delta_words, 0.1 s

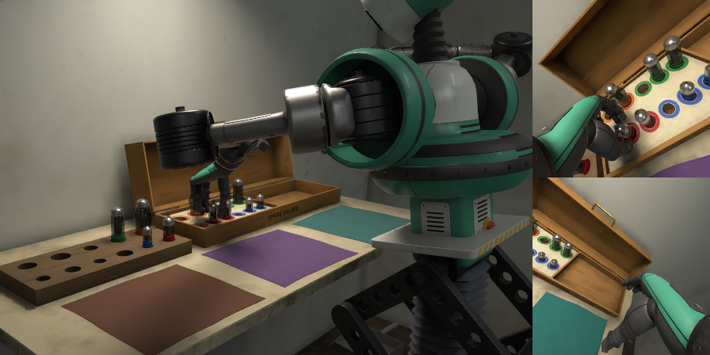R 215 170 1490, 0 100 0, -73 0 68, 96, tips 15 -12 123, 21 106 124, 4 106 125, -13 107 122, -28 104 102. L -126 360 1256, -1 100 0, 77 1 -64, 39, tips 15 -20 125, 24 -73 125, 6 -74 125, -10 -40 66, -22 -39 60. Base. Camera 1209, 0 21 98, 100 -2 0

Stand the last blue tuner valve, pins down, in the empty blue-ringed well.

L up 4 open 1t500500500i500500500m500500500r500500499l500500500 B500500500
